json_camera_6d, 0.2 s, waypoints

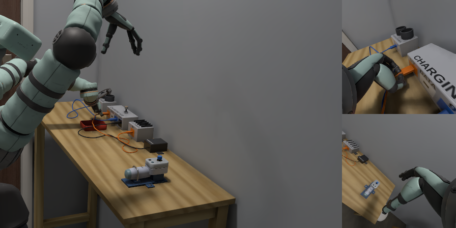R -144 -180 1268, -9 96 27, 87 -5 48, 81, tips 13 -10 103, 18 89 104, 3 90 105. L -321 8 2040, 36 80 48, 48 28 -83, 0, tips 14 -29 90, 16 -44 90, 5 -37 56. Base. Camera 614, 9 -96 -27
{"right": {"position": [-0.144, -0.180, 1.268], "rotation": [-0.479, -0.279, 0.832, 0.873, -0.053, 0.485], "gripper": 0.081, "thumb": [0.013, -0.010, 0.103], "index": [0.018, 0.089, 0.104], "middle": [0.003, 0.090, 0.105]}, "left": {"position": [-0.321, 0.008, 2.040], "rotation": [0.798, -0.530, 0.287, 0.483, 0.279, -0.830], "gripper": 0.000, "thumb": [0.014, -0.029, 0.090], "index": [0.016, -0.044, 0.090], "middle": [0.005, -0.037, 0.056]}, "base": [0.000, 0.000, 0.000]}

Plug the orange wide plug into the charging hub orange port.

{"right": {"position": [-0.143, -0.180, 1.268], "rotation": [-0.479, -0.280, 0.832, 0.873, -0.053, 0.484], "gripper": 0.081, "thumb": [0.013, -0.010, 0.103], "index": [0.018, 0.089, 0.104], "middle": [0.003, 0.090, 0.105]}, "left": {"position": [-0.322, 0.007, 2.040], "rotation": [0.800, -0.528, 0.287, 0.482, 0.279, -0.831], "gripper": 0.020, "thumb": [0.013, -0.016, 0.091], "index": [0.013, -0.063, 0.091], "middle": [0.005, -0.037, 0.062]}, "base": [0.000, 0.000, -0.001]}
